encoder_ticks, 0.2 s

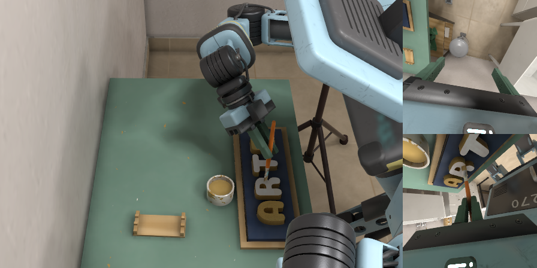R joints 107 32 -66 116 -60 81 129, 345 -18 133, -50 52 -69, -72 -70 0, 9. L joints 35 123 19 94 125 -105 14, 395 477 330, 0 0 -100, 0 100 0, 110. Torso joints 299. Base. Camera 525 749 1016, -3 -68 -73, -100 2 2
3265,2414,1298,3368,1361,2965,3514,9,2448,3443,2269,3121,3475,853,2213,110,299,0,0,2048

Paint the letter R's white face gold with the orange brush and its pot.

3269,2394,1294,3339,1358,2971,3506,0,2447,3443,2269,3120,3475,853,2212,110,299,0,0,2048
